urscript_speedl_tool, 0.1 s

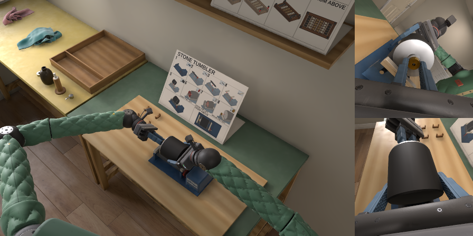R -1 1141 837, -55 59 58, 63 -16 76, 96. L -74 1141 899, 76 1 -65, -48 -65 -58, 24. Base. Camera 1248, 0 74 67, 100 0 0

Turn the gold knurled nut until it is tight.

speedl(in_tool([0.000, 0.000, 0.000, 0.00, 0.00, 0.00]), a=5) # right
rq_move(53) # right
speedl(in_tool([0.005, 0.000, -0.003, 0.02, 0.01, 1.95]), a=5) # left
rq_move(219) # left
set_base([0.000, 0.000, 0.00])
